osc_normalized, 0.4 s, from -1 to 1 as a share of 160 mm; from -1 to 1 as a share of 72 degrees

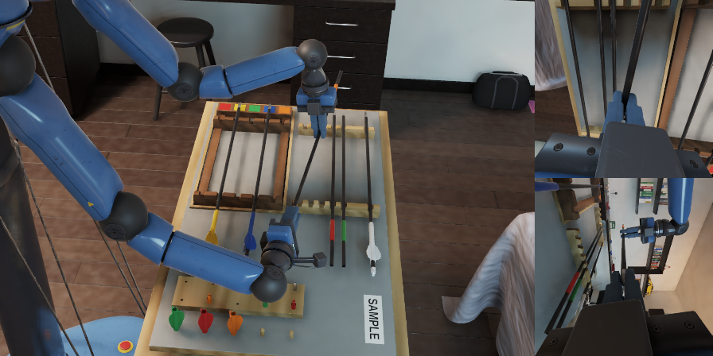R 590 -40 174, 16 99 0, -20 3 98, 8. L 642 298 174, 15 -2 -99, -98 16 -15, 8. Base. Camera 626 -1285 1229, -6 79 -61, 100 9 1

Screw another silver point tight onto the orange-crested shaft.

[-0.001, 0.000, 0.002, 0.031, 0.170, 0.005, 0.60, 0.000, 0.000, 0.000, 0.000, 0.000, 0.000, 1.00, 0.000, 0.000, 0.000]
